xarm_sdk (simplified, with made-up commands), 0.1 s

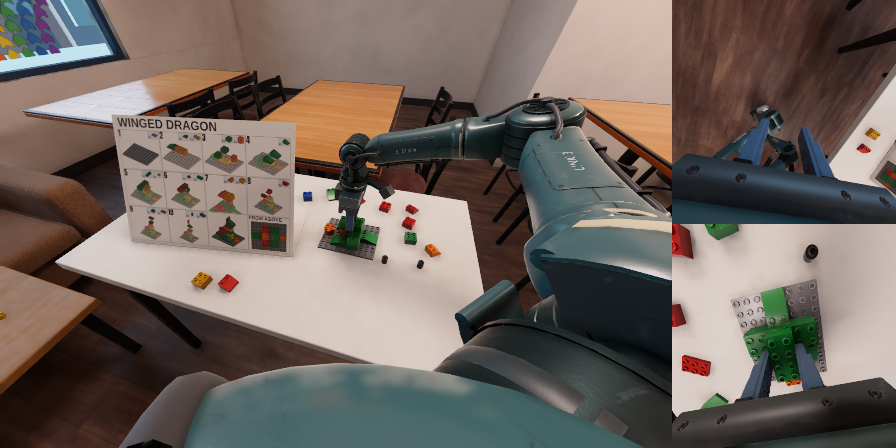R 487 -313 66, 1 0 -100, -69 72 0, 30. L 306 338 246, 0 0 -100, 82 -58 0, 40. Base. Head -30 44. Camera 100 -41 505, 63 -36 -69, -50 -87 0
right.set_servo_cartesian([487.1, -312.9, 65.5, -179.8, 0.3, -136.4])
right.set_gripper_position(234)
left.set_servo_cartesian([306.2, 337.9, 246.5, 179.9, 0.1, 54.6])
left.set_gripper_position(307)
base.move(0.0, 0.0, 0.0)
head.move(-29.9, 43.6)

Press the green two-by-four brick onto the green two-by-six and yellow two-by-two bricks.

right.set_servo_cartesian([487.1, -313.0, 51.5, -179.9, 0.3, -136.4])
right.set_gripper_position(0)
left.set_servo_cartesian([307.2, 337.4, 246.2, 179.9, 0.1, 54.6])
base.move(0.2, 0.0, 0.0)
head.move(-29.8, 43.6)
